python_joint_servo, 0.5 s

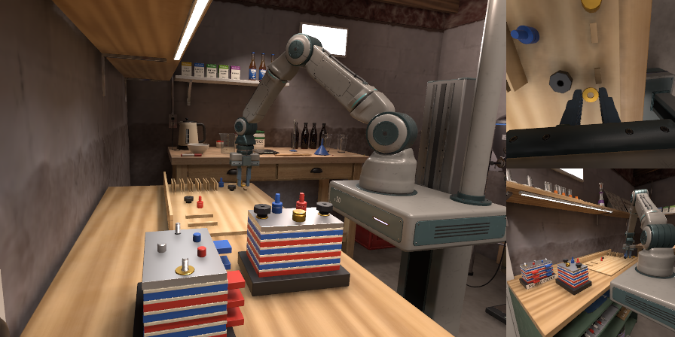R joints 54 45 -2 97 2 37 33, 364 -448 904, 1 -1 -100, -100 1 -1, 23. Torso joints 590. Base. Camera 679 757 1180, -28 -95 -17, -96 27 4
arm.servo_j([0.947, 0.787, -0.037, 1.699, 0.043, 0.646, 0.575])
arm.gripper.move(0.023)
torso.move(0.590)
base.move(0.000, 0.000, 0.000)

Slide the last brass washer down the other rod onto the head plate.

arm.servo_j([0.746, 0.662, 0.034, 1.860, -0.035, 0.621, 0.518])
arm.gripper.move(0.021)
